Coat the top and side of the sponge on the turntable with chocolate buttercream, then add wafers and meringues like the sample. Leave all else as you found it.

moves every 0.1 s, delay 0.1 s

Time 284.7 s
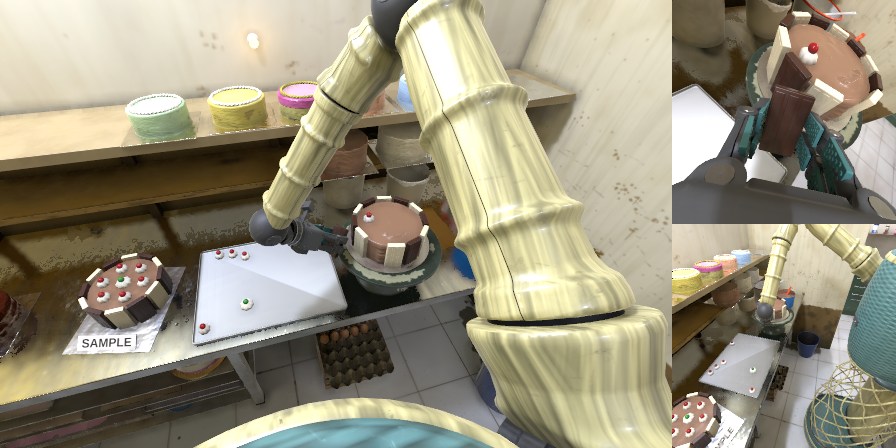C543 R499651389562561550570487430046e522512358

R517496482513490490500
R518498482513490491500
R518500483514490492500
R519501484515490493500
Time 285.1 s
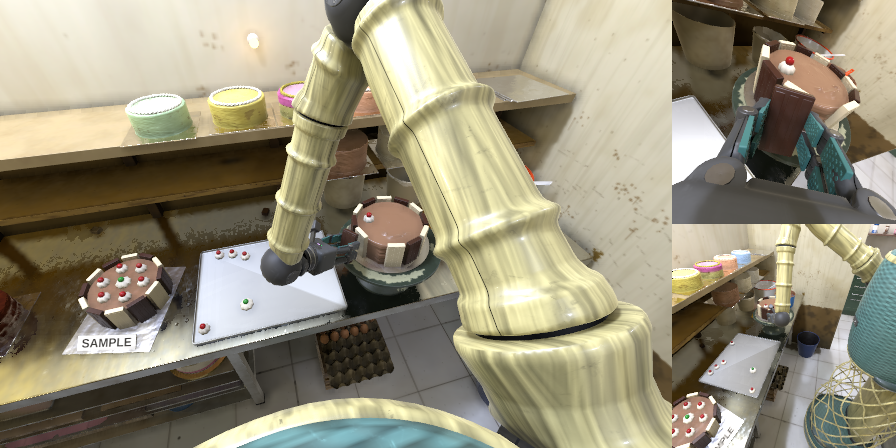C543 R506650383559543568578490438046e511511354

R519503484515491493500
R519505484516491494500
R519506485516491495500
R517506487514492496500
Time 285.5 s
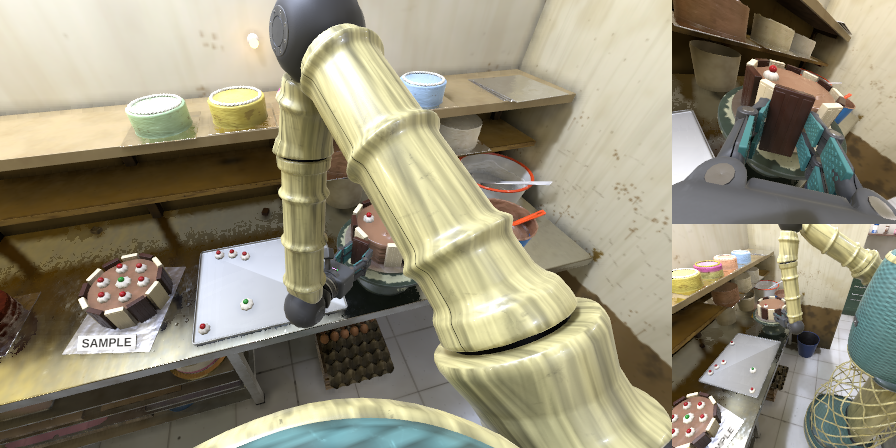C543 R515652376551521583586496448046e495521352

R514506489512494497500
R509505493508496498500
R505503496504498499500
hold
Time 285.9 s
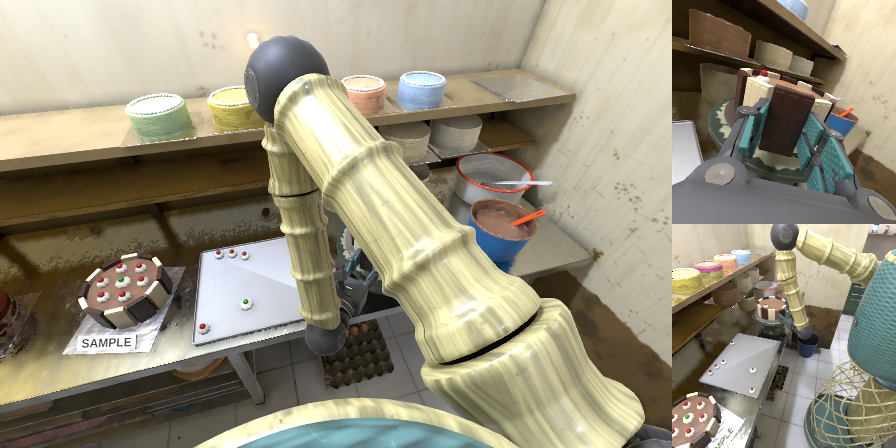C543 R520654372544506590590501456046e484535353

hold
hold
R503501506
R506503512
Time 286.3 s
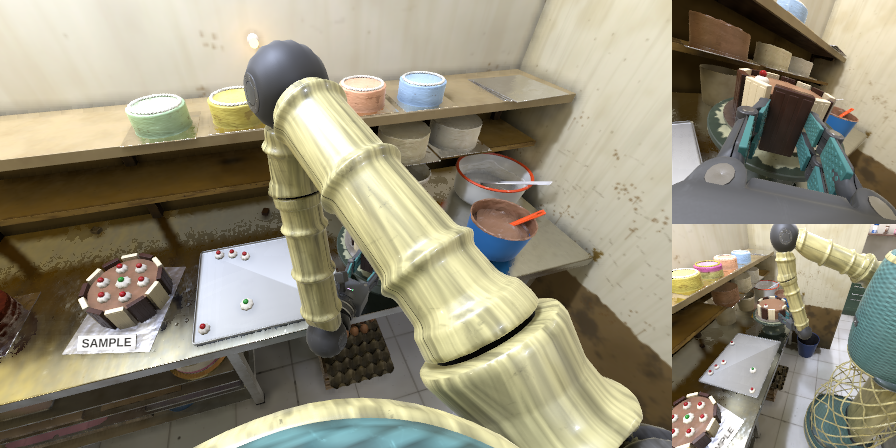C543 R520655372544505590590501456046e484537353

R508505514
R508505514
R506504510
R503504506500499500500
